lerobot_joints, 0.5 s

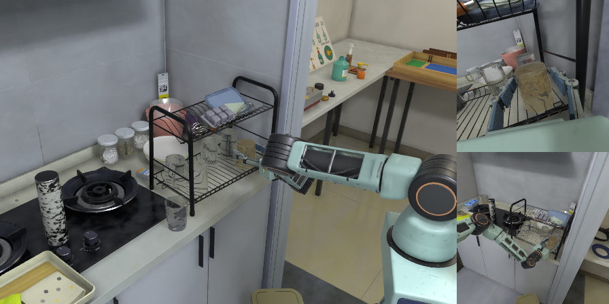R joints 17 95 -50 86 16 -70 -133, 533 -576 86, 76 -64 -6, -64 -77 2, 84. Torso joints 434. Base. Camera 270 849 860, 20 -86 -48, -97 -25 4
{"j1.pos": 17.2, "j2.pos": 95.1, "j3.pos": -50.1, "j4.pos": 86.2, "j5.pos": 16.4, "j6.pos": -70.0, "j7.pos": -132.6, "grip.pos": 61, "t1.pos": 434.4, "forward.pos": 0.0, "left.pos": 0.0, "turn_left.pos": 0.0}

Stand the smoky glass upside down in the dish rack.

{"j1.pos": 14.5, "j2.pos": 94.2, "j3.pos": -49.5, "j4.pos": 95.0, "j5.pos": 17.0, "j6.pos": -76.0, "j7.pos": -131.1, "grip.pos": 61, "t1.pos": 434.4, "forward.pos": 0.1, "left.pos": 0.0, "turn_left.pos": 0.0}
